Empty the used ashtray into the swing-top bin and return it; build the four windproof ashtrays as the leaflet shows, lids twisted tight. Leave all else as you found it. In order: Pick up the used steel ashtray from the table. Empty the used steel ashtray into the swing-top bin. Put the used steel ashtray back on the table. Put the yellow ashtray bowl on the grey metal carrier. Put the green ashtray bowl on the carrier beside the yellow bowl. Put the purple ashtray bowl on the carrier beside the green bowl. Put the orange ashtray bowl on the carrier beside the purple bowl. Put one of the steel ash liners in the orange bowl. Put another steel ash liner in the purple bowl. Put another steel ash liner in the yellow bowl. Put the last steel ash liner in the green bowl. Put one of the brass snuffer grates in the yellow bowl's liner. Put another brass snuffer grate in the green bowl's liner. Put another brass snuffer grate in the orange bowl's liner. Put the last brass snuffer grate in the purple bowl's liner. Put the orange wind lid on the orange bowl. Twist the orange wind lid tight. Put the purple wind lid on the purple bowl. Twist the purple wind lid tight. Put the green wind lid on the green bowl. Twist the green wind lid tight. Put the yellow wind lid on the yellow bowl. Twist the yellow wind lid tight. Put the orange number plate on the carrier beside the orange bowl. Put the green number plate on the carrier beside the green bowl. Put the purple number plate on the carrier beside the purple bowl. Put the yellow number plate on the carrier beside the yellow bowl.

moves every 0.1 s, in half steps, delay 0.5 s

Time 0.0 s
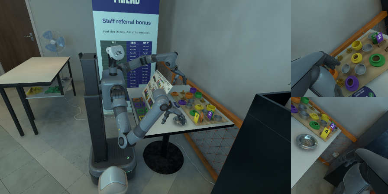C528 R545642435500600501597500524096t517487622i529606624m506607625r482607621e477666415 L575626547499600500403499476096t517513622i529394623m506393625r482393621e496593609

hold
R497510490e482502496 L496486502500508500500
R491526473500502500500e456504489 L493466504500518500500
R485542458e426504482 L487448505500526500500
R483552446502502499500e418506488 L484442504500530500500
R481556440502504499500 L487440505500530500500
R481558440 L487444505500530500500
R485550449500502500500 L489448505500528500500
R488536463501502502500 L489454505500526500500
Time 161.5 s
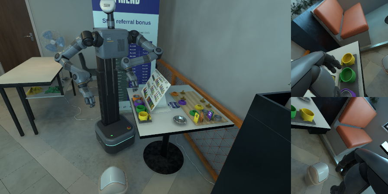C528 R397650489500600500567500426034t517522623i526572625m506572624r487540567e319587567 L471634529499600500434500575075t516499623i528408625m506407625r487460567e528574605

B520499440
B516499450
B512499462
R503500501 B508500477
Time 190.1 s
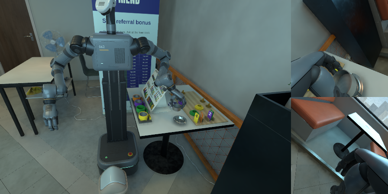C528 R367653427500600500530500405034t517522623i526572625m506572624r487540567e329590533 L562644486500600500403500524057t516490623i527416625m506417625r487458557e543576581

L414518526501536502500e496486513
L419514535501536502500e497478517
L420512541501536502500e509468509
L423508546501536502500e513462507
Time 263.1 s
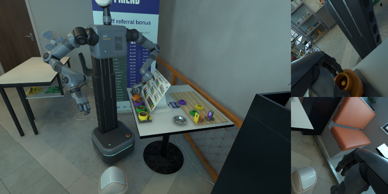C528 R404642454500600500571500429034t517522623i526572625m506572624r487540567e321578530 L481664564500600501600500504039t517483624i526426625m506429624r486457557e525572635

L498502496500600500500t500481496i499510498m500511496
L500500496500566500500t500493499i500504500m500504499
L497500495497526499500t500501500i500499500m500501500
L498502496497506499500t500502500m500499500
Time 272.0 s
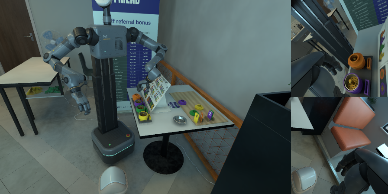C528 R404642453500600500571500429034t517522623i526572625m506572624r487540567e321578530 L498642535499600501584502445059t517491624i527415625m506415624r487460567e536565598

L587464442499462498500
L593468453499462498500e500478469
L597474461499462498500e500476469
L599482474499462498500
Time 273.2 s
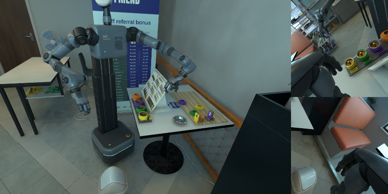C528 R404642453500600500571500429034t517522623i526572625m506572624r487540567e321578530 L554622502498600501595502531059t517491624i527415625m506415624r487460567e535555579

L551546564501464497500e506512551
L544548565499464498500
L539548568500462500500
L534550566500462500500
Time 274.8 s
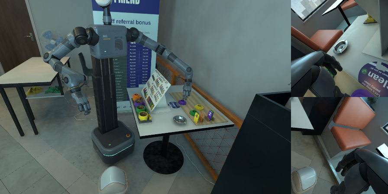C528 R404642454500600500571500429034t517522623i526572625m506572624r487540567e321578530 L593659551498600500515500599059t517491624i527415625m506415624r487460567e535567612

hold
L496508506
L496518513499498498500
L497524513
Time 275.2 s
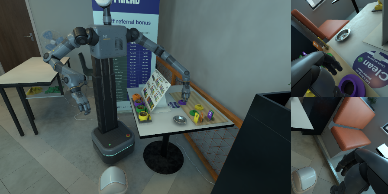C528 R404642454500600500571500429034t517522623i526572625m506572624r487540567e321578529 L595669559498600500495500600059t517491624i527415625m506415624r487460567e532570614

L501522506t500497500i500503500m500503500
L500516500t500495500i500505500m500505500
L499510498t500495500m500505500
Lt500495500i500505500m500505500
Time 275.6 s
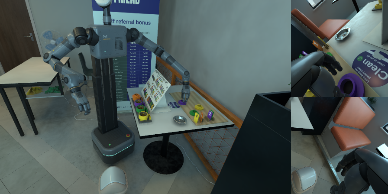C528 R404642453500600500571500429034t517522623i526572625m506572624r487540567e321578530 L595671560499600500494500600059t517491624i527415625m506415624r487460567e532571614

Lt500496500i500505500m500505500
Lt500496500i500505500m500505500
Lt500496500i500505500m500505500
Lt500501500i500501500m500505500
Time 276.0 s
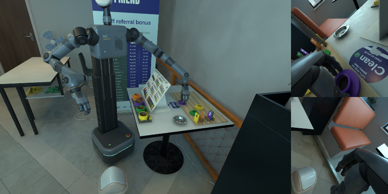C528 R404642453500600500571500429034t517522623i526572625m506572624r487540567e321578530 L595675561499600500493500600053t517488624i527419625m506418624r487460567e531574611

Lm500505500
Lt500495499i500503499m500501499
Lt500487498i500506499m500502499r500500497
L501498502t501482498i499507499m500504499
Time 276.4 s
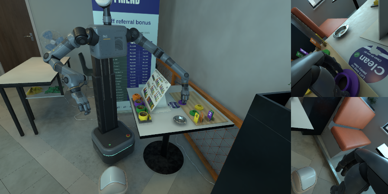C528 R404642454500600500571500429034t517522623i526572625m506572624r487540567e321578530 L595675561499600500494500600044t517484624i526424625m506424624r487460567e531574611

L501488502t501485498m500505499r500500497
L498476496500502500500t502485498i499509499m500507498r500500497
L494466479500508500500m500508498r500500497
L492460457500516500500r500500497
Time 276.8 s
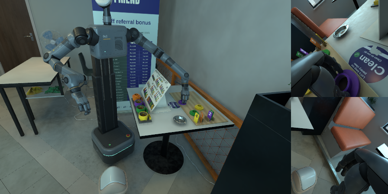C528 R404642453500600500571500429034t517522623i526572625m506572624r487540567e321578530 L595675561499600500494500600043t517486624i526425625m506427625r487460567e531574611

L489452434500524500500
L483446419501530502500m500507498r500500497e516478465
L477444411499532503500e516476456
L474444410500532500500
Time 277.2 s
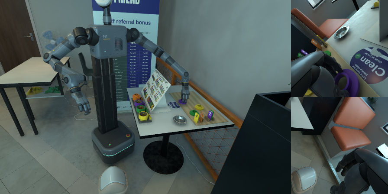C528 R404642453500600500571500429034t517522623i526572625m506572624r487540567e321578529 L595673561499600500494500600040t517482623i526425625m506426625r487460563e531573614

L471444412500532500500r500499499
L467444414500532500500
L462448414500532500500
L458450414500530500500r500499499
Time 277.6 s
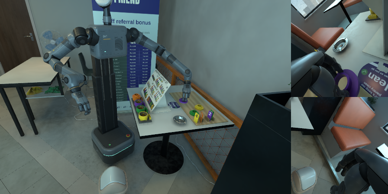C528 R404642454500600500571500429034t517522623i526572625m506572624r487540567e321578529 L592663549499600500511500599040t517482624i526425625m506426624r487460560e534568611

L453450416500528500500
L446450420498528501500e500480453
L437454425498528501500
L430458433500526500500
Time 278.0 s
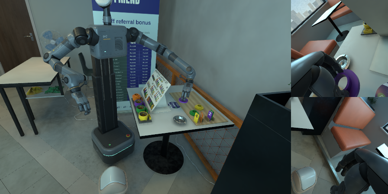C528 R404642454500600500571500429034t517522623i526572625m506572624r487540567e321578530 L585649527499600500537500593040t517482624i526425625m506426624r487459558e536564600

L421464442501524502500
L413468453500522500500
L403478469500520500500e506492515
L396486486500516500500
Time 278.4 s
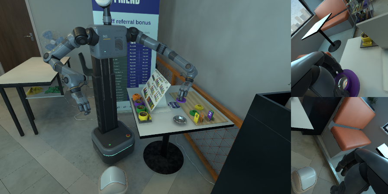C528 R404642453500600500571500429034t517522623i526572625m506572624r487540567e321578530 L574639509499600500557501582040t517482624i526425625m506426624r487458557e536561590

L395496506499510503500
L395504523499508503500
L400512538
L407518546500502500500e505496554
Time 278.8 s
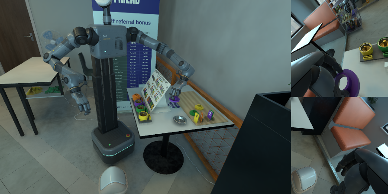C528 R404642453500600500571500429034t517522623i526572625m506572624r487540567e321578530 L558632498499600501569500572040t517482624i526425625m506426624r487458557e536559586

L410524553500502500500e503496555
L413528558e501498554
L418532564
L424534566
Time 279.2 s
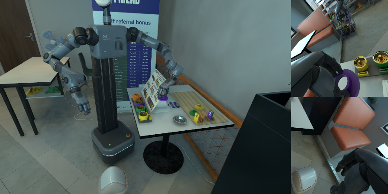C528 R404642453500600500571500429034t517522623i526572625m506572624r487540567e321578529 L536631498499600501575501566040t517482624i526425625m506426624r487458557e538559594

L428538570
L431542571
L435548571501502502500
L441552569
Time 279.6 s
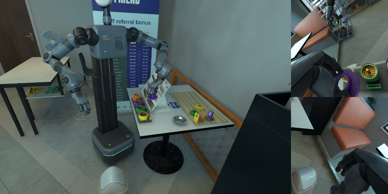C528 R404642453500600500571500429034t517522623i526572625m506572624r487540567e321578529 L516636509499600501576500565040t517482624i526425625m506426624r487458557e538559606

L451556561500502500500
L461558551
L476554532
L489544517
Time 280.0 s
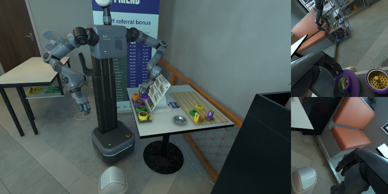C528 R404642453500600500571500429034t517522623i526572625m506572624r487540567e321578529 L500644525499600501576501565040t517482624i526425625m506426624r487458557e537560617

L496526506500502500500
hold
hold
L500498500
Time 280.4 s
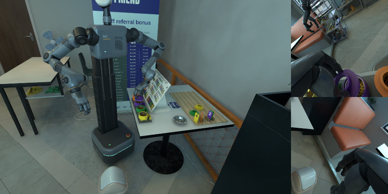C528 R404642454500600500571500429034t517522623i526572625m506572624r487540567e321578529 L488657539498600501577501564040t517482624i526425625m506426624r487458557e533564625

hold
hold
hold
L501502497504500503500
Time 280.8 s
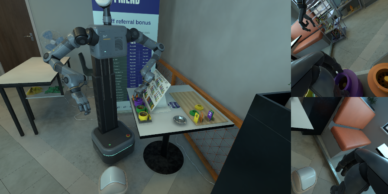C528 R404642453500600500571500429034t517522623i526572625m506572624r487540567e321578529 L487662540498600501578501563040t517482624i526425625m506426624r487458557e531567625

L503506496
L502508499
L500506500
L500506500
L500506500
hold
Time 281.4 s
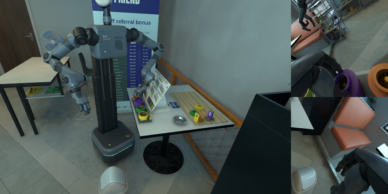C528 R404642454500600500571500429034t517522623i526572625m506572624r487540567e321578529 L487662540497600502578501563040t517482624i526425625m506426624r487458557e532567624

hold
hold
L500500500500540500500t502483497i499510498m500508498r500499500
L500502500500582500500t502477495i499513497m500511497
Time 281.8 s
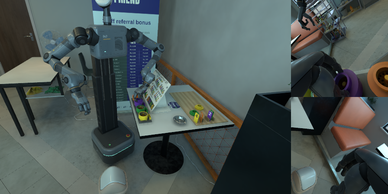C528 R404642454500600500571500429034t517522623i526572625m506572624r487540567e321578529 L488663540497600502578501563040t517482624i526425625m506426624r487458557e532568624

L501502497499600503500t502476495
L499500498500604504500i499513497
L499500498499604503500
L500500500499604503500
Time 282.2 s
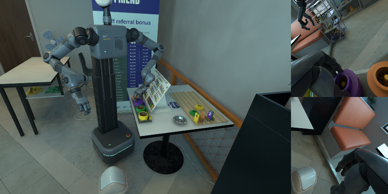C528 R404642454500600500571500429034t517522623i526572625m506572624r487540567e321578529 L488664540497600502580501560040t517482624i526425625m506427624r487458557e531568624

L498500501499606503500
L497502499498606501500e481504411
L497502499500606500500
L497500499500606500500
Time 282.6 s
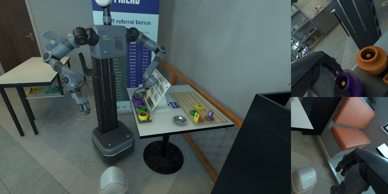C528 R404642453500600500571500429034t517522623i526572625m506572624r487540567e321578530 L488664540497600503600503491039t518482624i526426625m506427624r486457557e534569606

L497500499499604503500
L497502499499604503500e480490443
L498502501498606501500
L497502499498602501500t500481496i499511498m500508497
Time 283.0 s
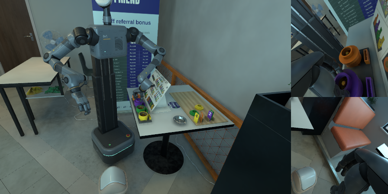C528 R404642453500600500571500429034t517522623i526572625m506572624r487540567e321578530 L487664540498600502572503431039t518482624i526426625m506427624r486457557e531571588

L497500499498566501500t500493499i500504499m500503499
L497500499498526501500t500501500i500499500m500499500
Lt500502500
Lt500502500i500499500m500499500
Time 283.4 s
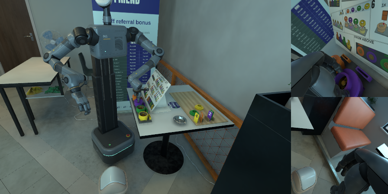C528 R404642454500600500571500429034t517522623i526572625m506572624r487540567e321578529 L487664540498600503493503400039t518482624i526426625m506427625r486457557e527570574

Lt500502500i500499500m500498500
Lt500505500i500496500m500494500r500500501
Lt499506500i501493500m500491500r500501505
Li501493500m500493500r500502506
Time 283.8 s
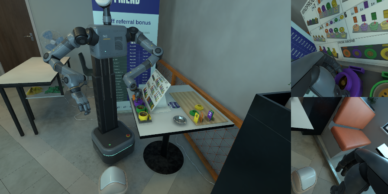C528 R404642454500600500571500429034t517522623i526572625m506572624r487540567e321578530 L487664540498600503455502411042t518483624i526424625m506425625r486457557e525568569

Lt499502500i500497500m500497500r500502507
L500500500500496500500r500501505
L500498500502462499500i500501500
L501498502502422499500i500501500r500500502
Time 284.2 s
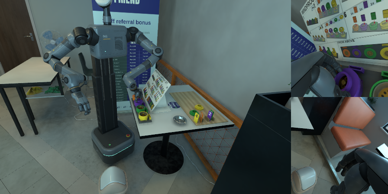C528 R404642453500600500571500429034t517522623i526572625m506572624r487540567e321578529 L487664540498600502455501411049t518487624i527421625m506421625r486457557e525568569

L503498501502402499500
L503498501501398497500e519506546
L503498501501398497500
L502498499502400499500
